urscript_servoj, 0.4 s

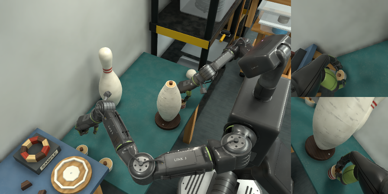R joints 53 62 -73 139 -143 70 -123, 364 -162 47, -1 0 -100, 93 37 -1, 8, tips 15 36 124, 24 58 125, 7 59 125, -10 41 57, -21 40 52. L joints 80 39 -77 76 50 -74 58, 650 274 121, 0 0 -100, -94 -34 0, 34, tips 15 -22 124, 24 -71 125, 6 -71 125, -10 -40 66, -21 -39 59. Torso joints 280. Base. Camera 78 777 1128, 32 -59 -74, -88 -47 -1
servoj([0.9279, 1.0861, -1.2795, 2.4274, -2.4959, 1.2212, -2.1454]) # right
rq_move(235) # right
set_thumb([0.015, 0.036, 0.124]) # right
set_index([0.024, 0.058, 0.125]) # right
set_middle([0.007, 0.059, 0.125]) # right
set_ring([-0.010, 0.041, 0.057]) # right
set_little([-0.021, 0.040, 0.052]) # right
servoj([1.3974, 0.6831, -1.3450, 1.3188, 0.8709, -1.2871, 1.0166]) # left
rq_move(164) # left
set_thumb([0.015, -0.022, 0.124]) # left
set_index([0.024, -0.071, 0.125]) # left
set_middle([0.006, -0.071, 0.125]) # left
set_ring([-0.010, -0.040, 0.066]) # left
set_little([-0.021, -0.039, 0.059]) # left
set_torso([0.280])
set_base([0.000, 0.000, 0.0000])

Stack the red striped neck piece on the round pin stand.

servoj([0.9781, 1.0925, -1.2476, 2.4424, -2.4186, 1.2534, -2.1604]) # right
rq_move(255) # right
set_thumb([0.017, 0.048, 0.121]) # right
set_index([0.023, 0.051, 0.123]) # right
set_middle([0.006, 0.054, 0.122]) # right
set_ring([-0.010, 0.042, 0.056]) # right
set_little([-0.021, 0.041, 0.051]) # right
set_middle([0.006, -0.072, 0.125]) # left
set_ring([-0.010, -0.040, 0.065]) # left
set_base([0.000, 0.000, -0.0002])
